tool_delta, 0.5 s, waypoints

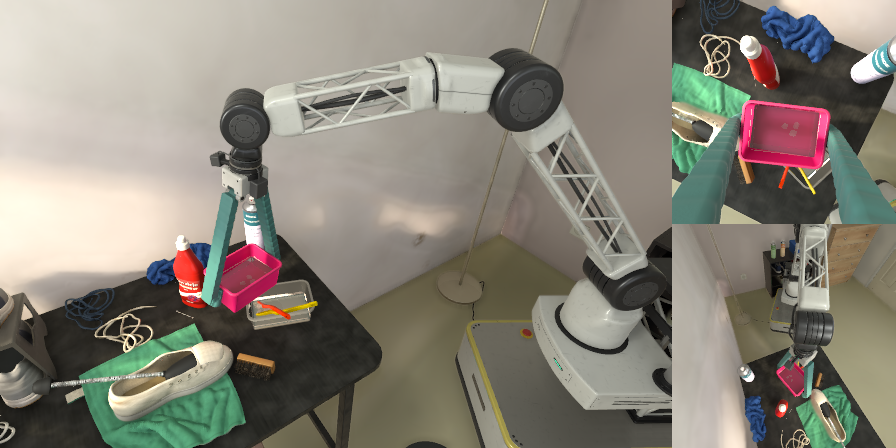R -201 715 723, -11 99 -1, 61 8 79, 162. Camera 838, 2 60 80, 100 -3 0

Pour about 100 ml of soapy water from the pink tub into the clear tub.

R494477504516512487496
